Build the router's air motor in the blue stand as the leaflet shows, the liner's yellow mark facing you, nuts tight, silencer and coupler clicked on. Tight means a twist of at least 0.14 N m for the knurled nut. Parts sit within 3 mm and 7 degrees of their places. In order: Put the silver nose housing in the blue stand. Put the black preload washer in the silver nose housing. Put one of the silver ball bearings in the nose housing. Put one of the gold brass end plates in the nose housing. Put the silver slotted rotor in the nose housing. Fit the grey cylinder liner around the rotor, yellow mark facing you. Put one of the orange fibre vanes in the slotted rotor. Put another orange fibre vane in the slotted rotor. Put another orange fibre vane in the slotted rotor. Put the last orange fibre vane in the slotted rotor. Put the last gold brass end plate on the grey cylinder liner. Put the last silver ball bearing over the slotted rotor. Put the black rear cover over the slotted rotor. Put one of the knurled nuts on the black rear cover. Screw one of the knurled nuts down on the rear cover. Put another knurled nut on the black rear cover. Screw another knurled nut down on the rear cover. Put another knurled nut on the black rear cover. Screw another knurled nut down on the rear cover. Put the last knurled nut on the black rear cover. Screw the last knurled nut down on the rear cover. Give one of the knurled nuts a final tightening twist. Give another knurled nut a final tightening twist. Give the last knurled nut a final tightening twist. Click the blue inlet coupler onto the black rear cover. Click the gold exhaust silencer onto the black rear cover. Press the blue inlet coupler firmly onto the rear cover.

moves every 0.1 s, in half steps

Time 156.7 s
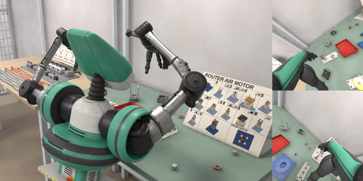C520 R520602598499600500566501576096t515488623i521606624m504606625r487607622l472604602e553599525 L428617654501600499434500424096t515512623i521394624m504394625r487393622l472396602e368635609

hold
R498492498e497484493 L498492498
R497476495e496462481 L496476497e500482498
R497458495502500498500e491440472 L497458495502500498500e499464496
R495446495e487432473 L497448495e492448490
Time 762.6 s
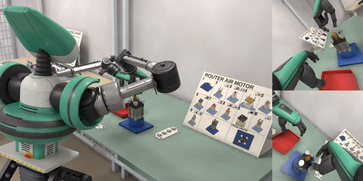C520 R501634606500600500575500566011t515528624i515565625m506544575r490540566l478539559e526586515 L493653647531594487414534537068t515495625i524412625m506412625r490460566l478461560e385623628

R500526498
R500528500
R498524500
hold
R500502500
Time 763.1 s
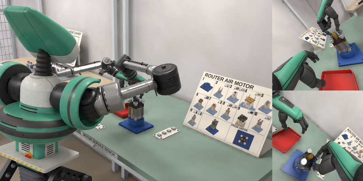C520 R501640606500600500575500566011t515528624i515565625m506544575r490540566l478539559e527588515 L493653647531594487414534537068t515495625i524412625m506412625r490460566l478461560e385623628

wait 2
Rt500503500i500497500
Rt500504500i500496500
Rt500504500i500496500
Rt500504500i500495500
Rt500503500i500495500
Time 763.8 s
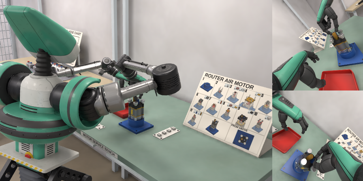C520 R501640606500600500575500566003t515533624i516560625m506544575r490540566l478539559e527589515 L493653647531594487414534537068t515495625i524412625m506412625r490460566l478461560e385623628

Rt500503500i500495500
Rt500504500i500495500
Rt500502500i500495500
Ri500498499
Rt501505498i501494497m500500498r500500499l500500499
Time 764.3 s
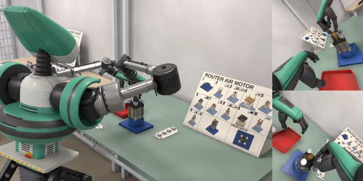C520 R501640606500600500575500566000t515535625i516556626m506544574r490540566l478539559e527588515 L493653647531594487414534537068t515495625i524412625m506412625r490460566l478461560e385623628

Rt501509497i501492496m500500497r500500497l501500497
Rm500500497
Ri501492498m500500497r500500497
Rm500500497r500500497l501501497
Rm500500497
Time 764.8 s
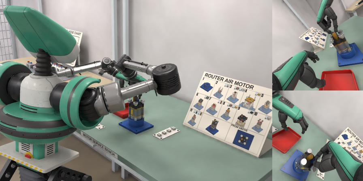C520 R501640606500600500575500566000t515536624i516555626m506544570r490540561l479540555e527589515 L493653647531594487414534537068t515495625i524412625m506412625r490460566l478461560e385623628

R500500500m500500497r500500497
R500506500m500500497r500500497l500500498
R498510498
R498510498m500500497r500501498l500500498
hold
hold
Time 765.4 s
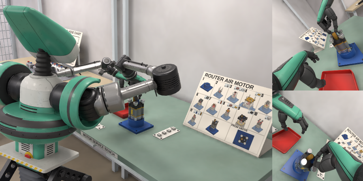C520 R501641606500600500575499566000t515536624i516555625m506544565r491541558l479540552e527589515 L493653647531594487414534537068t515495625i524412625m506412625r490460566l478461560e385622628

R500506498m500501498r499501499l500501499
R500502500
R500498500
R498496498t502508498m500500499r500501499l500501499
hold
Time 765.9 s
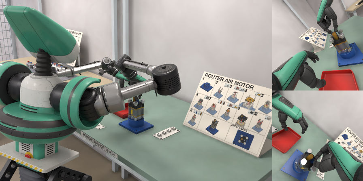C520 R501640606500600500575500566000t515536624i516555626m506545563r490542557l478541551e527589515 L494653647531594487414534537068t515495625i524412625m506412625r490460566l478461560e385623628

R500496500
Re498492498
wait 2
R498498500t501506498i501494498r500501500
R498500500t500502499i500498499
Rt500499500i500501500r500499500
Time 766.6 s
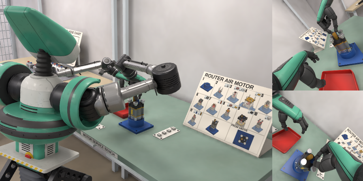C520 R501640606500600500575500566000t515535624i516556626m506545563r490543556l478542551e526588515 L493653647531594487414534537068t515495625i524412625m506412625r490460566l478461560e384623628

Rt500499500i500501500r500499500
R500500500t500498500i500502500
R500502498t501497500i500502500
Rt500494500i499507500m500500502r500500501l500499501
Rt500494500i499509500m500501504r500498503l500499503
Rm500500505r500499506l501498506
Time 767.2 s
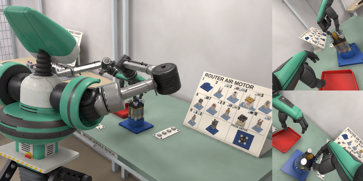C520 R501640606500600500575500566011t515528624i515564626m506545566r490541558l478541552e526588515 L493653647531594487414534537068t515495625i524412625m506412625r490460566l478461560e384623628

Rm500499507l500500504
Rr500500503l500500502
Rm500500503r500500502l500500502
Rm500500502r500500502
Rm500500502r500500502
R500496500r500500502l500500502
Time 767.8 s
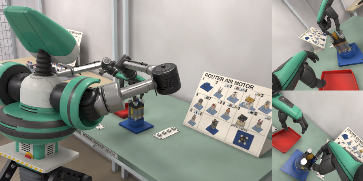C520 R501640606500600500575500566013t515527624i515567626m506544573r490540564l478540557e527588515 L493653647531594487414534537068t515495625i524412625m506412625r490460566l478461560e384623628

R500484500m500500502r500500502
R500470500
R498460500
R498458500l501499501
R500472500
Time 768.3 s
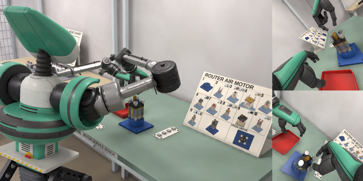C520 R501632606500600500575500566013t515527624i515567626m507544574r490540566l479539559e526586514 L493653647531594487414534537068t515495625i524412625m506412625r490460566l478461560e384623628

hold
R500498500
hold
R500496498t500498500i500503500 L498496500t500503500i500497500m500497500
R505486487500498500500t500492500i500508500 L491482496502494502500t500506500i500494500m500494500
R512474470500496500500t500487500i500513500 L479464492503486507500
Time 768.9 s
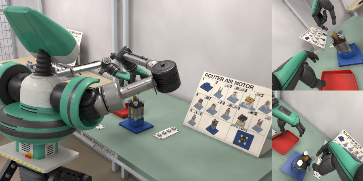C520 R502630605500600500574500567017t515525624i515569626m507544574r490540566l479539560e526586513 L493651647531594487413533536073t515497625i524409625m506409626r490460566l478461560e383622629

R522470447500492500500t500483500i500516500 L460452484504472511500
R532474427500488502500t500482500i500518500e509522412 L443448477503460515500e410446521
R538478410500486502500t500484500i500515500 L432448471502450519500
R542482400500482500500 L427450468502444523500
R544492400500482500500 L425456465497442524500
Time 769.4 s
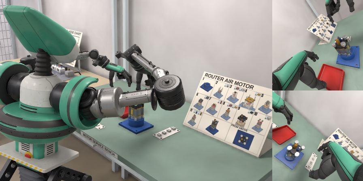C520 R511624584500600500566500575053t515501624i515593626m507544574r490540566l479539560e527595488 L477639642518598500402518499080t515501625i524406625m506406625r490460566l478461560e361607633

R545496407498482500500 L426460469496444522500
R539502416498484502500 L430468474494450519500
R532508429498488502500 L436476475495460517500
R522514447498492500500 L449492480495472513500e475476493
R515520464 L462506487496482509500
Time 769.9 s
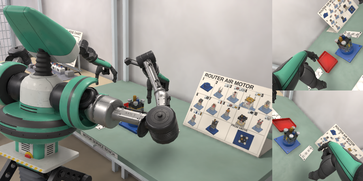C520 R521625563500600500556500583055t515499624i515594626m507544574r490540566l479539560e519611465 L458632635503600501409503459080t515501625i524406625m506406625r490460566l478461560e350596631

R510514482 L481508494497492506500
L494502497
R500500500 L500500500
hold
R500500500500498500500
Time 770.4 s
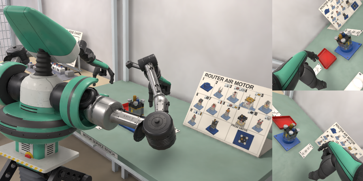C520 R522627560500600500555500583055t515499624i515594626m507544574r490540566l479539560e517614462 L455633634500600500410500455080t515501625i524406625m506406625r490460566l478461560e349596631

hold
hold
hold
hold
hold
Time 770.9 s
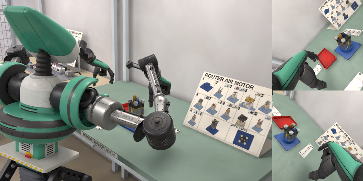C520 R522627560500600500555500584055t515499624i515594626m507544574r490540566l479539560e517614462 L455633634500600500410500456080t515501625i524406625m506406625r490460566l478461560e349596631

hold
hold
hold
hold
hold
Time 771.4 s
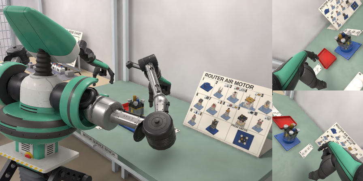C520 R522627560500600500555500584055t515499624i515594626m507544574r490540566l479539560e517614462 L455633634500600500410500456080t515501625i524406625m506406625r490460566l478461560e349596631

done
